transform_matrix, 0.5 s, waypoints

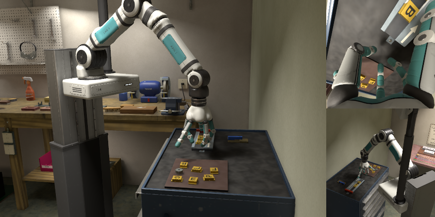R 628 75 62, -1 1 -100, 98 19 -1, 40, tips 0 -28 147, 113 -37 129, 16 22 146, -17 23 147, -113 -37 129. Camera 1315 -916 475, -64 73 -22, 75 66 -3
matrix: -0.186 0.983 -0.008 0.628 0.983 0.186 0.005 0.075 0.007 -0.007 -1.000 0.062; gripper: 0.040; thumb: 0.000 -0.028 0.147; index: 0.113 -0.037 0.129; middle: 0.016 0.022 0.146; ring: -0.017 0.023 0.147; little: -0.113 -0.037 0.129

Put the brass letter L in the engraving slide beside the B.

matrix: -0.891 0.453 -0.006 0.674 0.453 0.891 0.000 0.002 0.005 -0.003 -1.000 0.061; gripper: 0.041; thumb: 0.000 -0.028 0.146; little: -0.112 -0.037 0.130
